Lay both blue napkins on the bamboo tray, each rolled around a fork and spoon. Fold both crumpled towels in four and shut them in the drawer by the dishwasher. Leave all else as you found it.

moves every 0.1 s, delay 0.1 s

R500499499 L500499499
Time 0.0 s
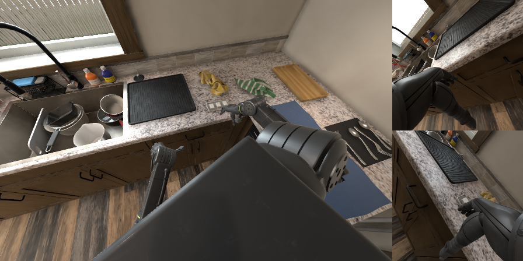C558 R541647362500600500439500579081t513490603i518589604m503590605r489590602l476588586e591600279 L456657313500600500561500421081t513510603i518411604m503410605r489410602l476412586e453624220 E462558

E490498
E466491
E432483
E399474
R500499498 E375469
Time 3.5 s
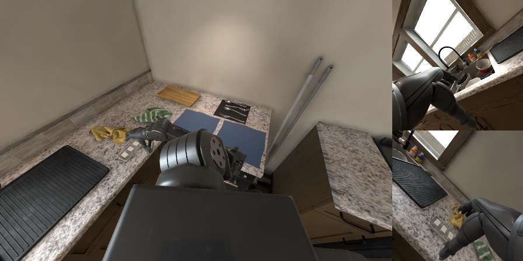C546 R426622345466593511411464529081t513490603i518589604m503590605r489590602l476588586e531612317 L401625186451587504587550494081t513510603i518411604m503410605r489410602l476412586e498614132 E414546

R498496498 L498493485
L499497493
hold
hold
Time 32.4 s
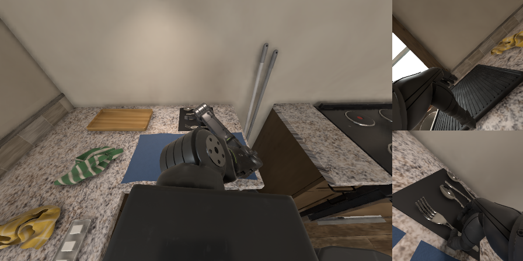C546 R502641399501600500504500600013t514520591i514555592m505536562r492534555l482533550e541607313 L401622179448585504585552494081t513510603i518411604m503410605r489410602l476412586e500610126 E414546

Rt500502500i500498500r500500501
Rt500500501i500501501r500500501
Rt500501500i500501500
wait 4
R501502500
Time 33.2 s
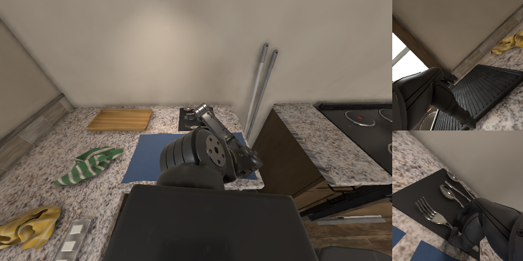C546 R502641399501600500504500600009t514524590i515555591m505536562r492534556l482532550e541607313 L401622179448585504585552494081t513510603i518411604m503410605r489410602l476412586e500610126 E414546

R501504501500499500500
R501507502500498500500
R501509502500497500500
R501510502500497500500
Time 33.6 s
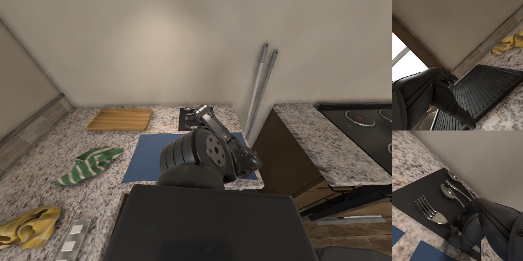C546 R502643400501600500503500600009t514524590i515555591m505536562r492534556l482532550e541607313 L401622179448585504585552494081t513510603i518411604m503410605r489410602l476412586e500610126 E414546

R501511501
R501510501
R501509500
R500507500
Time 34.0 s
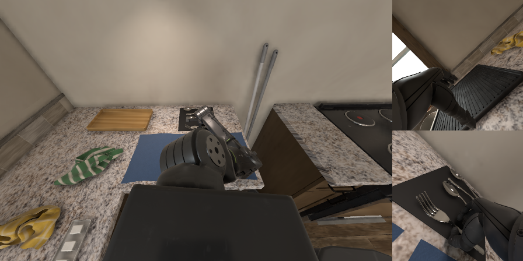C546 R502646400500600500501500600009t514524590i515555591m505536562r492534556l482532550e541607312 L401622179448585504585552494081t513510603i518411604m503410605r489410602l476412586e500610126 E414546

R500506499
hold
hold
hold
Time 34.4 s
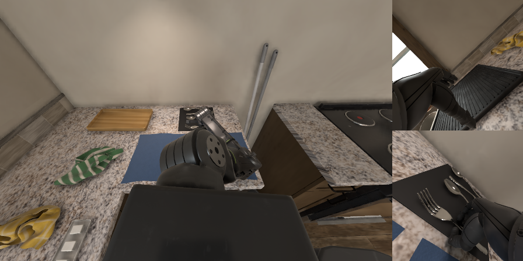C546 R503648400501600500501500600009t514524590i515555591m505536562r492534556l482532550e540608312 L401622179448585504585552494081t513510603i518411604m503410605r489410602l476412586e500610126 E414546

hold
Rt500505500i500495500
R499499500
Rt500504500
Ri500495500
Rt500501500i500495500
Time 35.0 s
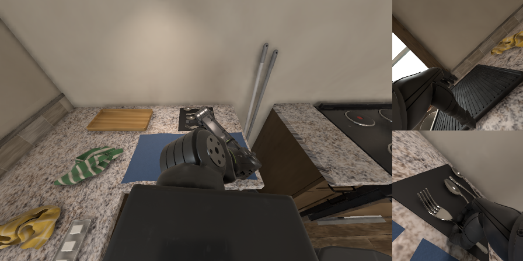C546 R502648400501600500501500600003t514528590i515551592m505536562r492534556l482532550e540608312 L401622179448585504585552494081t513510603i518411604m503410605r489410602l476412586e500610126 E414546

Rt500501500
Rt500503500i501495500
Rt500501500i501495500
Rt500502499i500498499r500500499l501501500
Rt501504498i501497497m500500498r500500497l501501498
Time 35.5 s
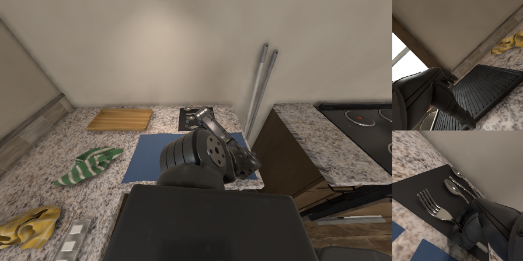C546 R502648401500600500501500600000t514529591i516545593m505536562r492534556l482532550e540608312 L401622179448585504585552494081t513510603i518411604m503410605r489410602l476412586e500610126 E414546

Rm500500497
Rt501506498i501495498
Rm500500497r500500498l500500498
Ri500495498m500500497r500500498
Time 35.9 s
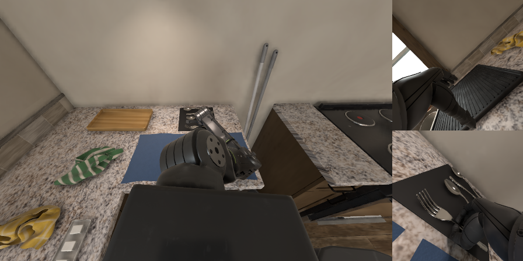C546 R502648401501600500501500600000t515530590i516545592m505536559r492533553l482533548e540608312 L401622179448585504585552494081t513510603i518411604m503410605r489410602l476412586e500610126 E414546

Rr500500498l500500498
hold
Rm500500498r500500498l500500498
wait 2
R500498499
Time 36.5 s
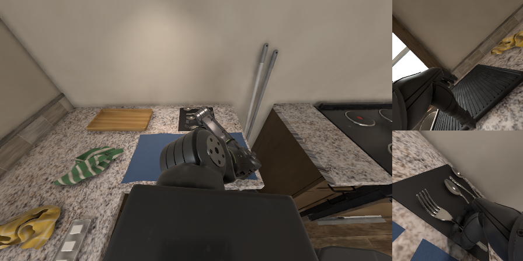C546 R502648401501600500501500600000t515530591i516545592m506537555r492533550l482533545e540608312 L401622179448585504585552494081t513510603i518411604m503410605r489410602l476412586e500610126 E414546

R500496499m500501499r500501499l500501499
R500493499
R500491500
R500489500
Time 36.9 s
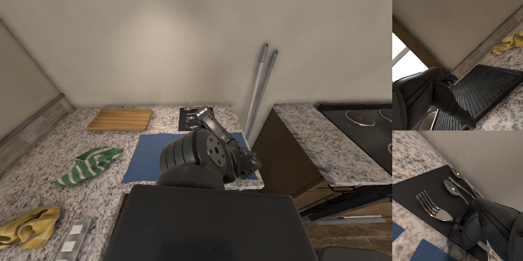C546 R502647400501600500501500600000t515530591i516545592m506537554r492534549l482534544e541608312 L401622179448585504585552494081t513510603i518411604m503410605r489410602l476412586e500610126 E414546

R500489499r499501499
R500489499
R500491499
R500492500
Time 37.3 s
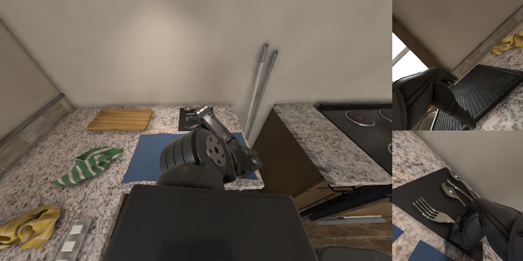C546 R502644400500600500501500600000t515530591i516545592m506538554r491535548l482534544e541607313 L401622179448585504585552494081t513510603i518411604m503410605r489410602l476412586e500610126 E414546

R500494499
hold
hold
hold
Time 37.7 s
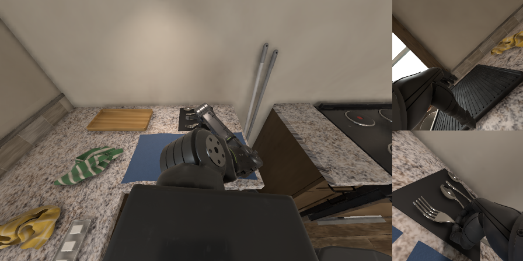C546 R502642400501600500501500600000t515530591i516545592m506538554r491535548l482534544e542606313 L401622179448585504585552494081t513510603i518411604m503410605r489410602l476412586e500610126 E414546

R494497497
R488495493
R478492487
R472491483e500498503
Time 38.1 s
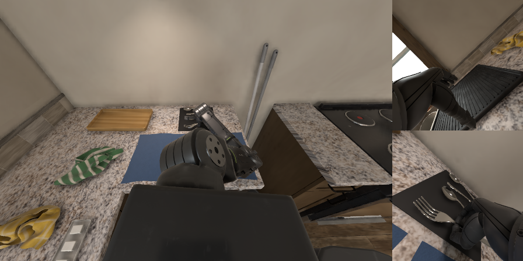C546 R500641399501600500501500600000t515530591i516545592m506538554r491535548l482534544e541606313 L401622179448585504585552494081t513510603i518411604m503410605r489410602l476412586e500610126 E414546

R467493480e503494506
R466496478500499501500e506489509
R466499476e505490510
R466499476e501494509
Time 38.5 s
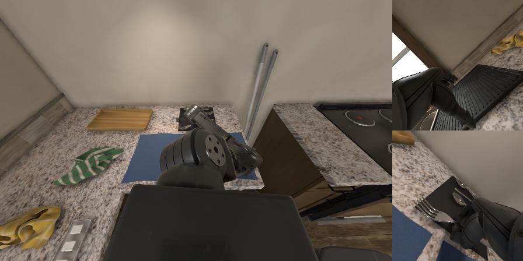C546 R490639393500600500501500600000t515530591i516545592m506538554r491535548l482534544e542605315 L401622179448585504585552494081t513510603i518411604m503410605r489410602l476412586e500610126 E414546

R466499475500499500500e500492512
R466499475500498500500e498492514
R466499475e501482521
R466499475499498501500e502470532
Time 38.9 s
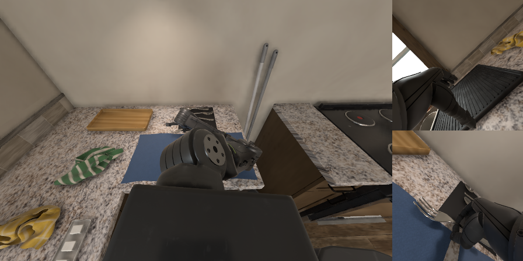C546 R478639385500600501499499600000t515530591i516545592m506538554r491535548l482534544e542603318 L401622179448585504585552494081t513510603i518411604m503410605r489410602l476412586e500609126 E414546

R467499475499498501500e500457542
R467500475e494449549
R466500476e484446552
R466500476499498500500e473446552
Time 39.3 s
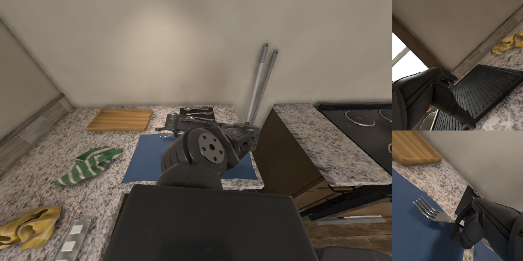C546 R467639377500600501497499600000t515530591i516545592m506538554r491535548l482534544e542591330 L401622179448585504585553494081t513510603i518411604m503410605r489410602l476412586e500610126 E414546

R465502477e464451548
R466504477e457458542
R468505479e454467534
R471505482e457476526
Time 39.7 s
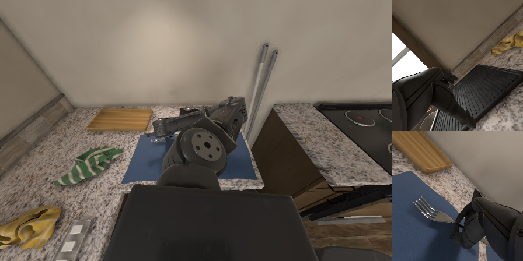C546 R456640369500600501496499600000t515530591i516545592m506538554r491535548l482534544e531575347 L401622179448585504585552494081t513510603i518411604m503410605r489410602l476412586e500610126 E414546

R477504486e464483518
R483503490e473488512
R491502494
R496501497
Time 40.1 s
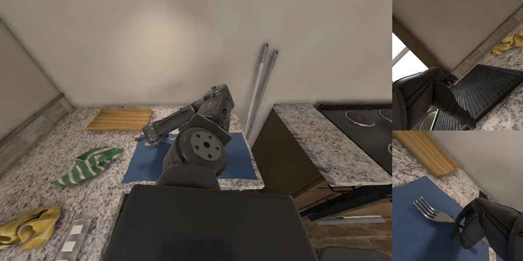C546 R448642365500600500496500600000t515530591i516545592m506538554r491535548l482534544e518568354 L401623179448585504585552494081t513510603i518411604m503410605r489410602l476412586e500610126 E414546

hold
R500499499500499501500
hold
hold
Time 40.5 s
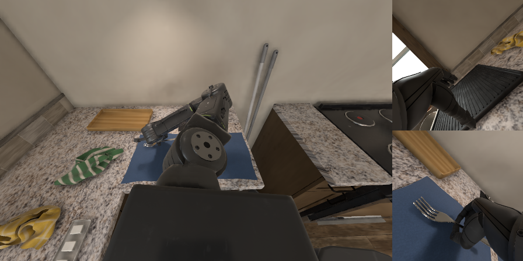C546 R447642364500600500496500600000t515530591i516545592m506538554r491535548l482534544e516567355 L401623179448585504585552494081t513510603i518411604m503410605r489410602l476412586e500610126 E414546

R501499499500500500500
hold
hold
R501500500
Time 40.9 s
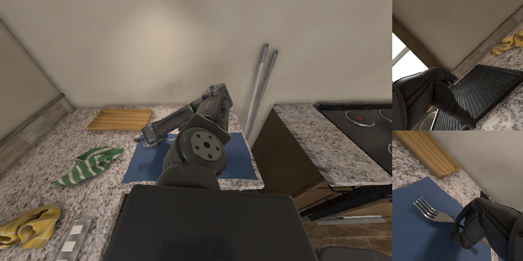C546 R447642364499600500495500600000t515530591i516545592m506538554r491535548l482534544e517567355 L401623179448585504585552494081t513510603i518411604m503410605r489410602l476412586e500610126 E414546

R501502500e501504499
R501505500e501505499
R501507499e500506499
R501509499e500506499
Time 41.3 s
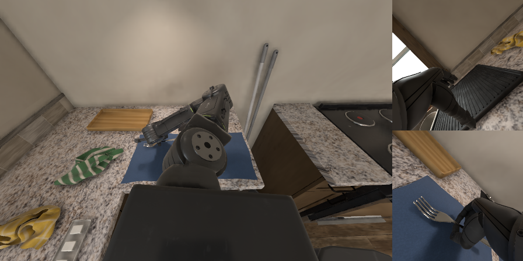C546 R448643364500600500495500600000t515530591i516545592m506538554r491535548l482534544e517568355 L401622179448585504585552494081t513510603i518411604m503410605r489410602l476412586e500610126 E414546

R501509499e500508498
R501508499e501508498
R501507499e501510497
R501506499
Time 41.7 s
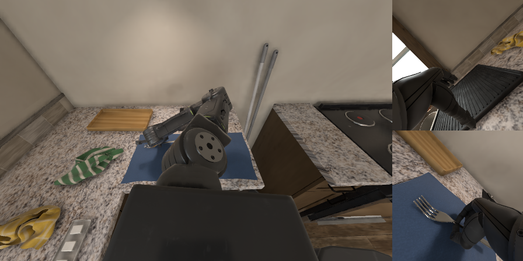C546 R448646364500600500495500600000t515530591i516545592m506538554r491535548l482534544e517570354 L401622179448585504585552494081t513510603i518411604m503410605r489410602l476412586e500609126 E414546

R501504499
hold
hold
hold
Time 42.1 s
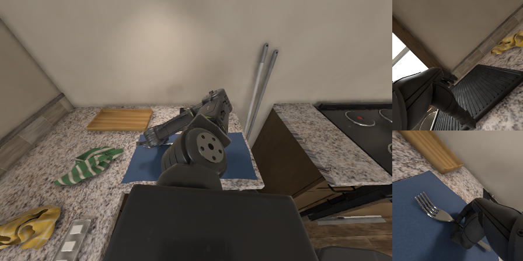C546 R448648364500600500495500600000t515530591i516545592m506538554r491535548l482534544e517572354 L401622179448585504585552494081t513510603i518411604m503410605r489410602l476412586e500610126 E414546

R500501499
R500502499
R500502499
R500501499t500503499i501496497
